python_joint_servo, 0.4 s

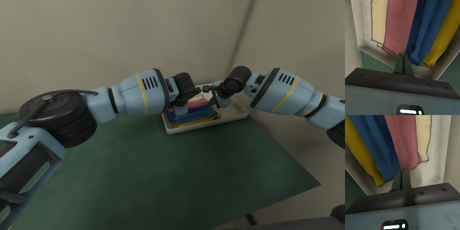R joints 112 44 -82 89 67 -69 -52, 669 -248 60, 46 9 -88, 87 14 47, 2. L joints 120 -3 -94 67 63 -82 -7, 633 -56 58, 45 8 -89, -88 -16 -46, 2. Torso joints 344. Base. Head -5 45. Camera 216 -7 447, 70 -6 -71, -9 -100 0
right.servo_j([1.958, 0.765, -1.425, 1.553, 1.172, -1.196, -0.906])
right.gripper.move(0.002)
left.servo_j([2.094, -0.050, -1.639, 1.168, 1.103, -1.423, -0.124])
left.gripper.move(0.002)
torso.move(0.344)
base.move(0.000, 0.000, 0.000)
head.move(-0.089, 0.785)

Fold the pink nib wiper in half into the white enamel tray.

right.servo_j([1.946, 0.784, -1.428, 1.587, 1.174, -1.207, -0.892])
right.gripper.move(0.000)
left.servo_j([2.082, -0.047, -1.637, 1.194, 1.112, -1.441, -0.107])
